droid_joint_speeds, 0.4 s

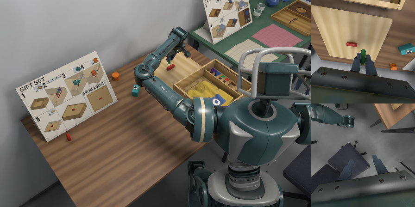R joints 137 79 -118 131 -72 98 -54, 311 -311 177, 1 -1 -100, 96 27 0, 55. L joints 98 49 -89 85 78 -92 72, 568 324 156, 24 18 -95, -59 81 0, 15. Torso joints 289. Base. Camera -618 383 1172, 64 1 -76, 2 -100 1

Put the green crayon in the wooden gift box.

[0.01, 0.00, 0.01, -0.01, 0.01, 0.01, 0.00, 0.50, 0.02, -0.43, 0.01, 0.06, 0.04, -0.13, 0.53, 0.90, -0.005, 0.000, 0.000, 0.000]
